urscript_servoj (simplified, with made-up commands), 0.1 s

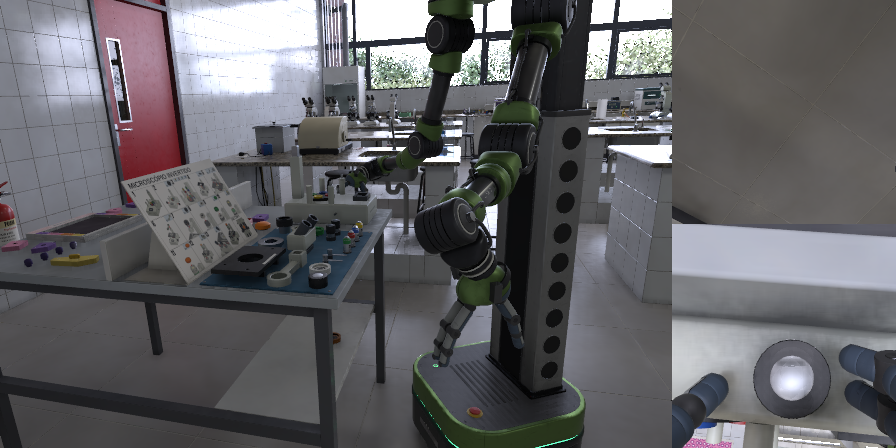R joints 77 13 64 74 -89 138, 347 -525 42, 49 72 -50, -87 47 -17, 66, tips 0 -41 146, 12 40 146, -12 43 146. L joints 41 33 50 -27 -113 -45, 442 593 16, 0 0 -100, -100 0 0, 126, tips 0 75 145, 12 -74 147, -12 -74 147. Torso joints 659. Base. Camera 840 1204 438, -23 -93 -27, -97 25 -4
right: servoj([1.3526, 0.2217, 1.1118, 1.2976, -1.5503, 2.4143])
right: rq_move(122)
right: set_thumb([0.000, -0.041, 0.146])
right: set_index([0.012, 0.040, 0.146])
right: set_middle([-0.012, 0.043, 0.146])
left: servoj([0.7121, 0.5734, 0.8708, -0.4719, -1.9677, -0.7793])
left: rq_move(0)
left: set_thumb([0.000, 0.075, 0.145])
left: set_index([0.012, -0.074, 0.147])
left: set_middle([-0.012, -0.074, 0.147])
set_torso([0.659])
set_base([0.000, 0.000, 0.0000])

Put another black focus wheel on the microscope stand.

right: servoj([1.2734, 0.3727, 1.0151, 1.2166, -1.5685, 2.4088])
right: rq_move(124)
right: set_middle([-0.012, 0.040, 0.146])
left: servoj([0.7115, 0.5744, 0.8686, -0.4717, -1.9671, -0.7782])
set_base([0.000, 0.000, -0.0001])
